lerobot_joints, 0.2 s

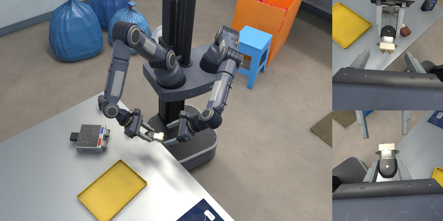R joints 52 23 -6 100 39 66 44, 376 -423 121, 43 60 -67, 81 -58 0, 44. L joints -40 84 4 34 32 72 87, 423 -355 141, -44 -62 -65, -81 58 0, 85. Torso joints 502. Camera 1074 -731 1170, -57 32 -76, 46 89 2
{"right_j1.pos": 51.6, "right_j2.pos": 23.0, "right_j3.pos": -5.9, "right_j4.pos": 100.5, "right_j5.pos": 39.3, "right_j6.pos": 65.9, "right_j7.pos": 43.8, "right_grip.pos": 40, "left_j1.pos": -40.0, "left_j2.pos": 83.9, "left_j3.pos": 3.9, "left_j4.pos": 34.2, "left_j5.pos": 32.2, "left_j6.pos": 71.8, "left_j7.pos": 87.1, "left_grip.pos": 77, "t1.pos": 502.2}

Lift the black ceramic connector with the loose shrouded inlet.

{"right_j1.pos": 51.8, "right_j2.pos": 23.0, "right_j3.pos": -5.8, "right_j4.pos": 100.5, "right_j5.pos": 39.5, "right_j6.pos": 66.1, "right_j7.pos": 43.6, "right_grip.pos": 31, "left_j1.pos": -41.2, "left_j2.pos": 86.7, "left_j3.pos": 4.2, "left_j4.pos": 32.4, "left_j5.pos": 32.5, "left_j6.pos": 70.3, "left_j7.pos": 87.3, "left_grip.pos": 77, "t1.pos": 502.3}
